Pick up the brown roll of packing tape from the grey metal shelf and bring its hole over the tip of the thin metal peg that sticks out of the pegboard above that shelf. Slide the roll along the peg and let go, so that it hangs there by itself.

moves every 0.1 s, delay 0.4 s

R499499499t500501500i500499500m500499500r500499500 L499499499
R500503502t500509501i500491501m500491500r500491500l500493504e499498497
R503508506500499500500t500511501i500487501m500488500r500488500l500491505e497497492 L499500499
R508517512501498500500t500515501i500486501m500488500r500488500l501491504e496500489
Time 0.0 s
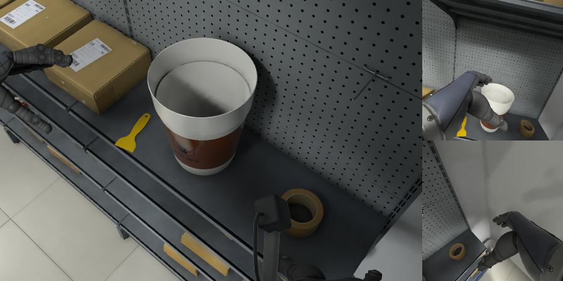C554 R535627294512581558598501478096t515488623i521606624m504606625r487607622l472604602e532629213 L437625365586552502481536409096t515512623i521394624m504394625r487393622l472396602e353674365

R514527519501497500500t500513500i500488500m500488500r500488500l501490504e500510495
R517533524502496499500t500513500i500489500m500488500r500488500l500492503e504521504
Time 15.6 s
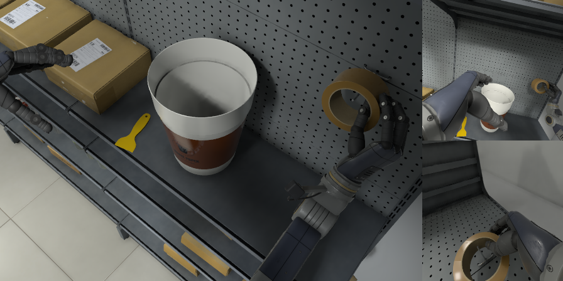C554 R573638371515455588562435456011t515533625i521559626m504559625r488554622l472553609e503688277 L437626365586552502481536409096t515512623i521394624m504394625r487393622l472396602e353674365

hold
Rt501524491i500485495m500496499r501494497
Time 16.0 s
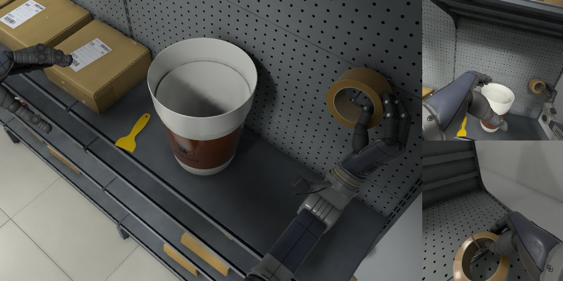C554 R576642374515455588562435456011t515533625i521559626m504559625r488554622l472553609e506680282 L437626365586552502481536409096t515512623i521394624m504394625r487393622l472396602e353674365

Rt500506498i499496498m500499499r500498499
R499501497t500499500i499501500m500501500r500501500l500501500
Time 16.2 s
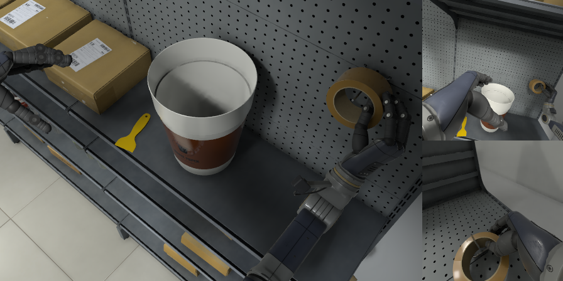C554 R576642374515455588562435456011t515533625i521559626m504559625r488554622l472553609e506679283 L437625365586552502481536409096t515512623i521394624m504394625r487393622l472396602e353674365

R498501496t500498500i499502500m500502500r500502500l500503500
R497500495t500498500i499504500m500504500r500504500l500504500
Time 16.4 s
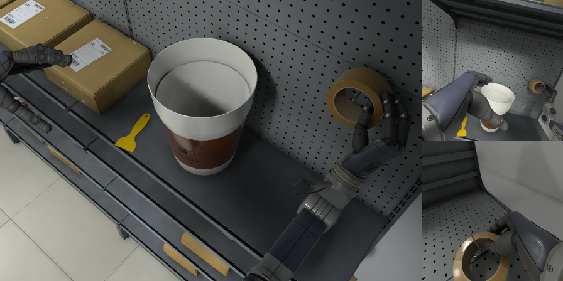C554 R576642374515455588562435456011t515533625i522559627m504559626r488554622l472553609e506679283 L437625365586552502481536409096t515512623i521394624m504394625r487393622l472396602e353674365

R495499492t500497500i500505500m500505500r500504500l500505500
R492499488t500491499i500512499m500511499r500513500l500515500
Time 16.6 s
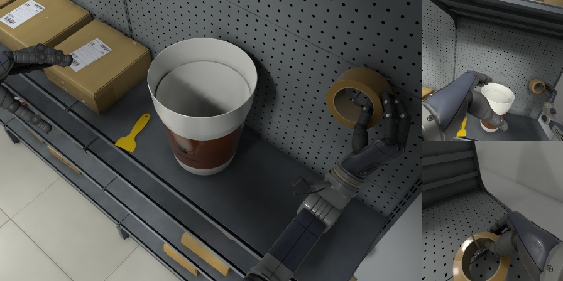C554 R576642374515455588562435456013t515531625i521559626m504559626r487554622l472553609e506680283 L437625365586552502481536409096t515512623i521394624m504394625r487393622l472396602e353674365

R486500481t500484499i500515499m500518499r501516500l499520501
R481500474t500484500i500517499m500516500r500521500l500522501
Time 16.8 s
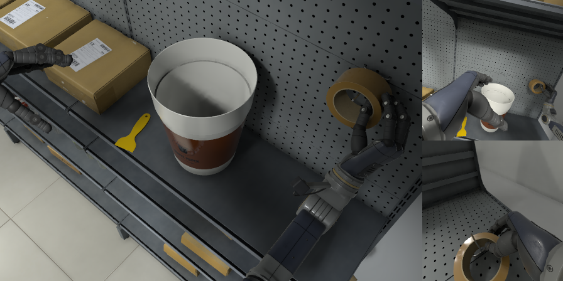C554 R575643374515455588562435456016t515530625i521560627m504561626r487556622l472555609e506680282 L437626365586552502481536409096t515512623i521394624m504394625r487393622l472396602e353674365

R476501468t500489500m500511500l500513500
R474502466r500509500l501508499
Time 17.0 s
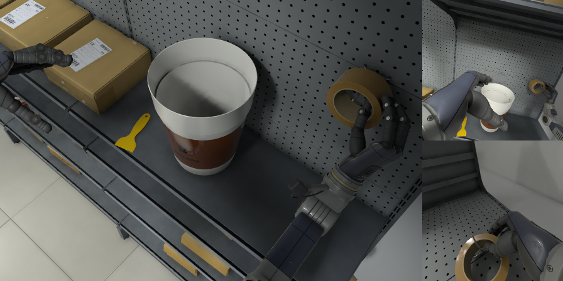C554 R574643373515455588562435456020t515528625i521564626m504564626r487559622l472558609e505683281 L437626365586552502481536409096t515512623i521394624m504394625r487393622l472396602e353674365

R474503467l501504499
R477504469
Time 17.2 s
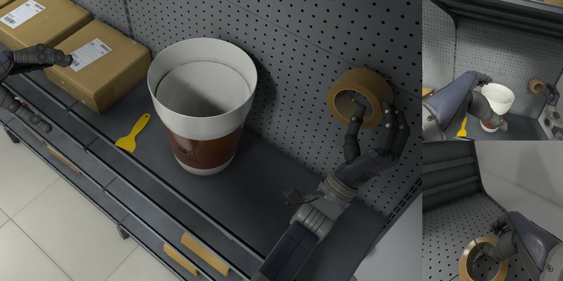C554 R571643368516455588562435456041t515519624i521574626m504575625r488570622l471573610e503688277 L437626365586552502481536409096t515512623i521394624m504394625r487393622l472396602e353674365

R483504477
R489502486
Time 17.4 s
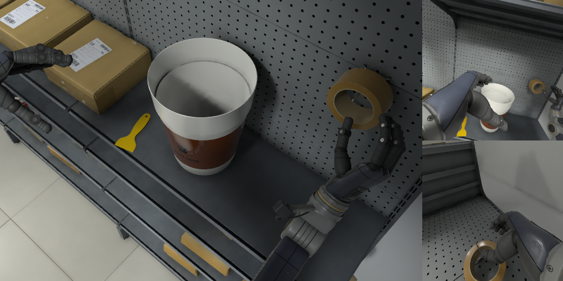C554 R565644361516455588562435456054t515512625i521581625m504582625r487580622l472581610e498696270 L437625365586552502481536409096t515512623i521394624m504394625r487393622l472396602e353674365

R495501493
hold
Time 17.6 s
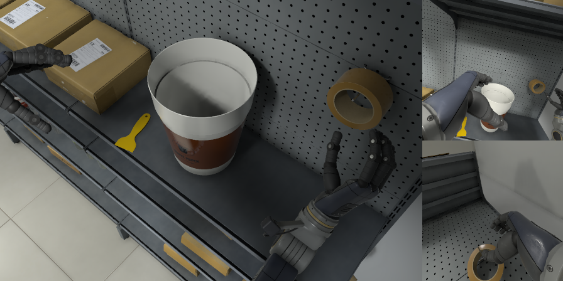C554 R560644354516455588562435456056t515511624i521582625m504582625r488582622l472584609e493702264 L437625365586552502481536409096t515512623i521394624m504394625r487393622l472396602e353674365

hold
hold
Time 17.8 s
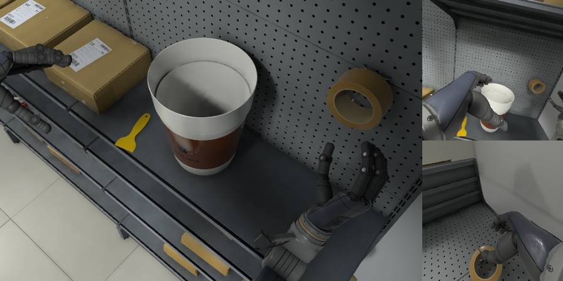C554 R557645349516455588562435456056t515511624i521582625m504582625r488582622l472585609e489706259 L437625365586552502481536409096t515512623i521394624m504394625r487393622l472396602e353674365

hold
hold
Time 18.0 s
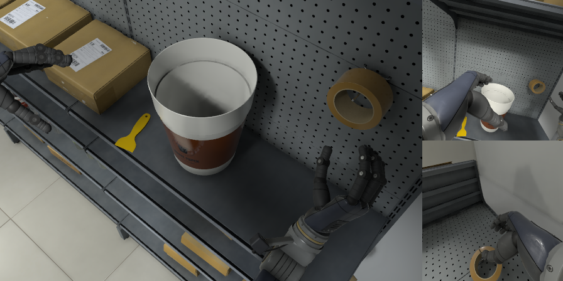C554 R556646349516455588562435456056t515511624i521582625m504582625r488582622l472585609e488707258 L437625365586552502481536409096t515512623i521394624m504394625r487393622l472396602e353674365

hold
hold
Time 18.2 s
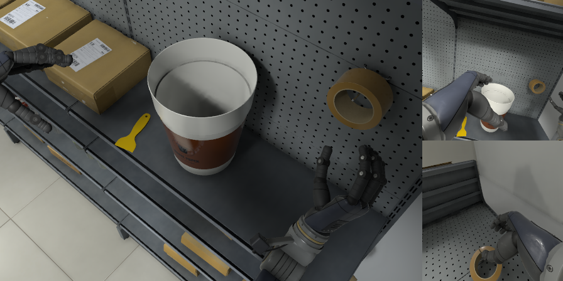C554 R556646349516455588562435456056t515511624i521582625m504582625r488582622l472585609e488707258 L437626365586552502481536409096t515512623i521394624m504394625r487393622l472396602e353674365

hold
hold
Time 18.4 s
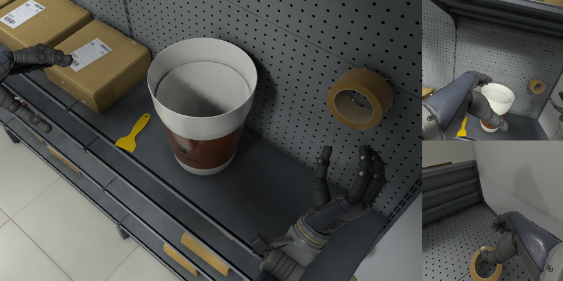C554 R556646349515455588562435456056t515511624i521582625m504582625r488582622l472585609e488707258 L437625365586552502481536409096t515512623i521394624m504394625r487393622l472396602e353674365

hold
hold
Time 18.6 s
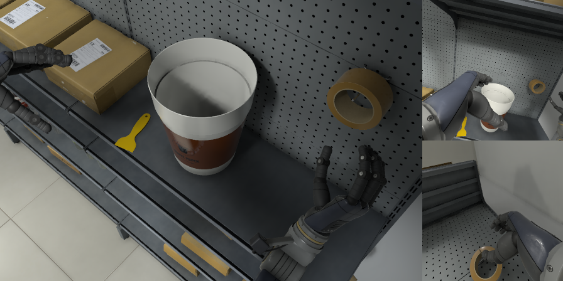C554 R556646349515455588562435456056t515511624i521582625m504582625r488582622l472585609e488707258 L437625365586552502481536409096t515512623i521394624m504394625r487393622l472396602e353674365

hold
hold
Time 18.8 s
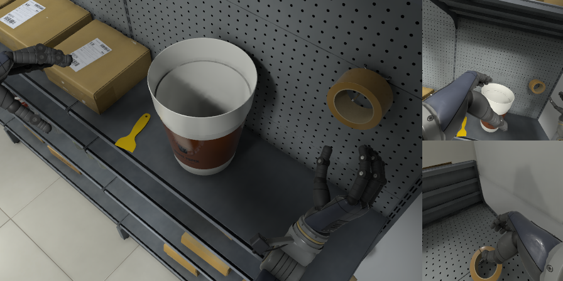C554 R556646349515455588562435456056t515511624i521582625m504582625r488582622l472585609e488707258 L437625365586552502481536409096t515512623i521394624m504394625r487393622l472396602e353674365

done
